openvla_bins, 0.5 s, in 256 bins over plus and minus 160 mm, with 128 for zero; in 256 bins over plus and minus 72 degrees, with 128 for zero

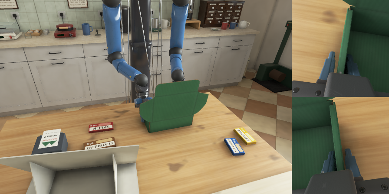R -3 128 1048, 11 99 -1, -95 10 -30, 22. L 234 91 1105, 20 98 -2, -96 19 -21, 24. Base. Camera 683, 2 -85 -52

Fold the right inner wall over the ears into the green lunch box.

130 116 119 128 128 128 60 128 129 128 128 128 128 66 128 128 128
